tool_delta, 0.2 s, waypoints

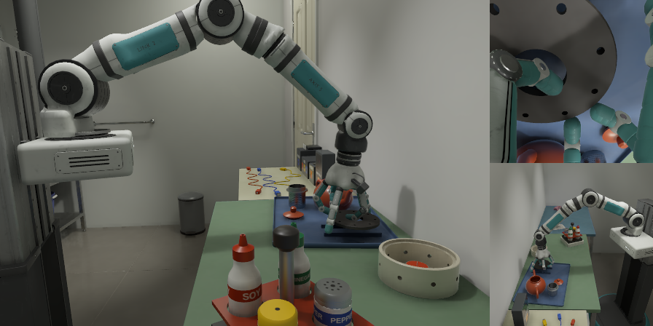R 243 301 850, -10 99 11, -66 -15 73, 38, tips 0 -26 133, 96 -31 142, 16 22 132, -15 23 132, -95 -31 142. Base. Camera 348, -1 17 99, 100 4 0

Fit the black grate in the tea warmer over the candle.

R523463473500500500485t500510493i496501502m494492494r506492494l503501502 B500500500
